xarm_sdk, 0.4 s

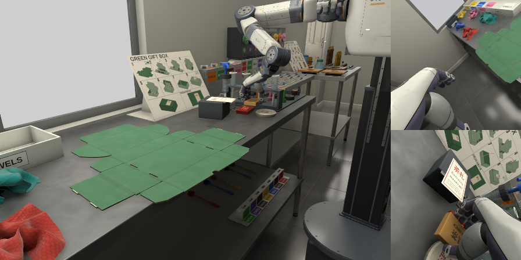R 302 -407 71, -27 -7 -96, 25 -97 0, 50, tips 16 14 125, 21 80 126, 4 79 126, -12 74 121, -27 75 109. L 500 -51 401, 0 0 -100, -100 0 0, 96, tips 15 12 123, 21 -106 124, 4 -106 125, -13 -107 122, -28 -104 102. Base. Camera 1297 255 348, -66 -68 -33, -71 70 -2
right.set_servo_cartesian([301.9, -407.4, 70.9, -180.0, 16.3, 14.6])
right.set_gripper_position(446)
right.move_thumb(15.6, 14.2, 124.6)
right.move_index(21.3, 80.1, 125.5)
right.move_middle(4.3, 79.0, 125.6)
right.move_ring(-12.2, 74.4, 121.5)
right.move_little(-27.3, 75.3, 109.3)
left.set_servo_cartesian([499.8, -50.6, 400.7, 179.9, -0.1, -90.0])
left.set_gripper_position(850)
left.move_thumb(15.1, 12.0, 123.1)
left.move_index(21.1, -105.7, 124.2)
left.move_middle(4.0, -106.3, 125.3)
left.move_ring(-12.5, -106.8, 121.6)
left.move_little(-28.1, -104.4, 102.2)
base.move(0.0, 0.0, 0.0)

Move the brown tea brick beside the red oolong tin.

right.set_servo_cartesian([274.1, -469.4, 54.2, -180.2, 16.3, 14.3])
right.set_gripper_position(318)
right.move_thumb(15.6, 27.9, 122.6)
right.move_index(21.2, 73.6, 125.1)
right.move_middle(4.5, 72.0, 124.6)
right.move_ring(-12.0, 73.9, 121.4)
right.move_little(-28.0, 74.9, 109.3)
left.set_servo_cartesian([499.3, -51.1, 400.8, 180.0, -0.1, -90.0])
